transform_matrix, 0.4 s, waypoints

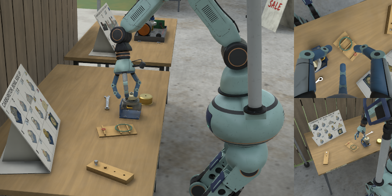R 423 110 144, -17 37 -92, 80 59 9, 63, tips 0 -40 147, 34 19 146, -34 19 146. Base. Camera 198 1832 852, 7 -92 -38, -99 -10 4
matrix: -0.573 0.802 -0.166 0.423 0.719 0.590 0.367 0.110 0.392 0.091 -0.915 0.144; gripper: 0.063; thumb: 0.000 -0.040 0.147; index: 0.034 0.019 0.146; middle: -0.034 0.019 0.146
base: 0.000 0.000 0.000

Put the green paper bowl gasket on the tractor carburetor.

matrix: -0.725 0.687 -0.050 0.426 0.683 0.726 0.080 0.162 0.091 0.024 -0.996 0.086; gripper: 0.064; thumb: 0.000 -0.040 0.146; index: 0.035 0.020 0.146; middle: -0.035 0.020 0.146
